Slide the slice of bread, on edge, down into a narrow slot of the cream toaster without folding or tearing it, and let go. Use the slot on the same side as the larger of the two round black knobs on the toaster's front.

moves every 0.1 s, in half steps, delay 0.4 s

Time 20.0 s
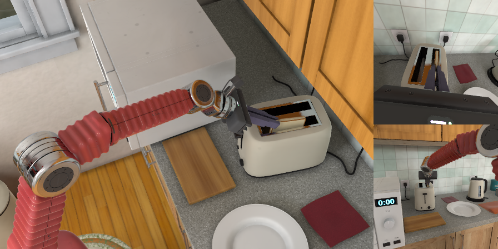C552 R553748439580559512515500401005

hold
R496496501500500500508
R489484498
R477468496500500500540
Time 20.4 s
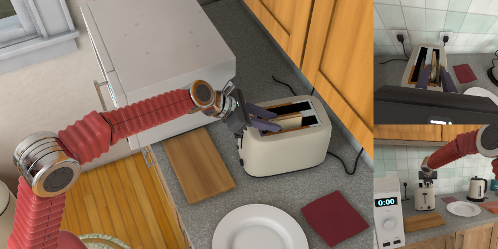C552 R553748439580559512515500401032

R462456495500500500540
R450448495500500500540
R439444491500500500540
R433448490500500500540
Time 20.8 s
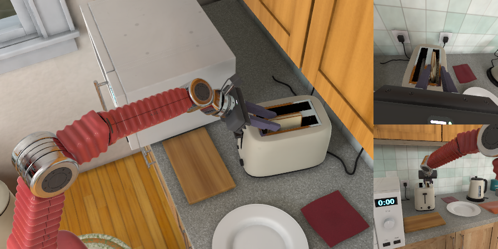C552 R551746439580559511514500401032

R435454490500500500540
R445466490500500500540
R460476493500500500540
R475488496500500500540
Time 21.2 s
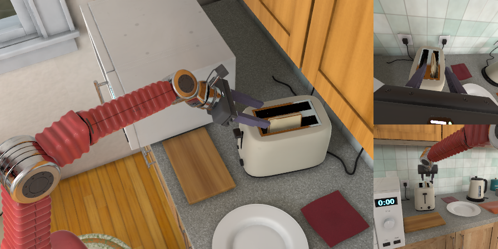C552 R541736438580559512515500401065

R489496498
hold
hold
hold
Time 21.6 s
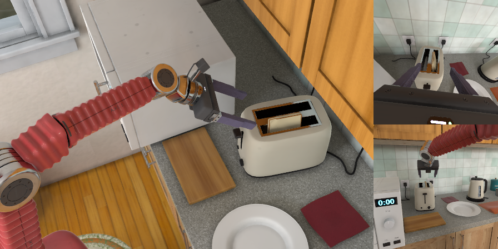C552 R531729436580558512515500401101

hold
hold
hold
hold
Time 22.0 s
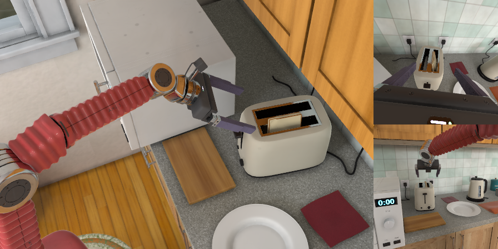C552 R530728436580558512515500401128

hold
hold
hold
hold
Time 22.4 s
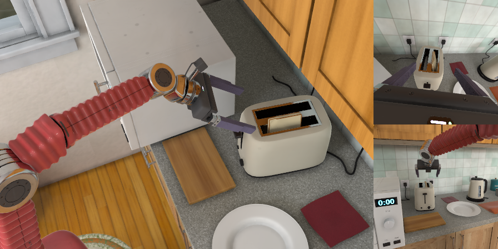C552 R530728436580558512515500401128

hold
hold
hold
hold
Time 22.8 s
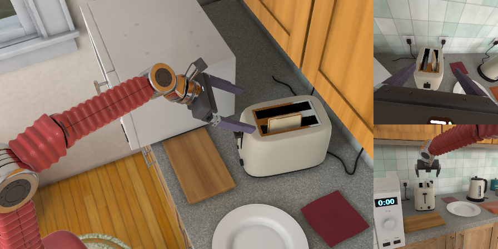C552 R530728436580558512515500401128

hold
hold
hold
hold
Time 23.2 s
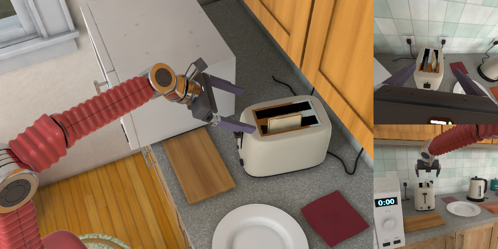C552 R530728436580558512515500401128

done
